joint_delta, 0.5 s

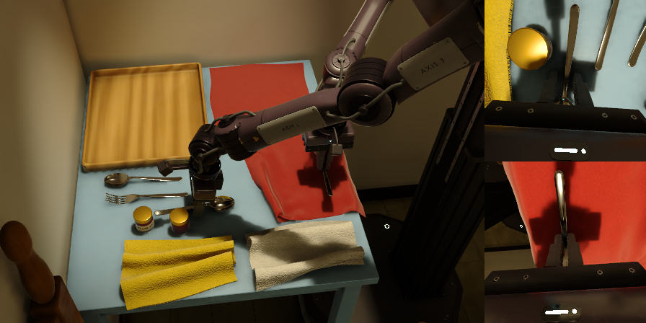R joints -6 18 -51 90 -18 -72 -19, 246 -29 37, 0 0 -100, 100 0 0, 7. L joints 35 -11 -24 21 0 -48 29, 560 46 16, 17 1 -98, 3 -100 0, 24. Torso joints 944. Base. Camera 548 810 1039, -8 -65 -75, -99 12 0

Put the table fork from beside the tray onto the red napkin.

R513495487467511523499499 L498500500504500498500500 B500500500
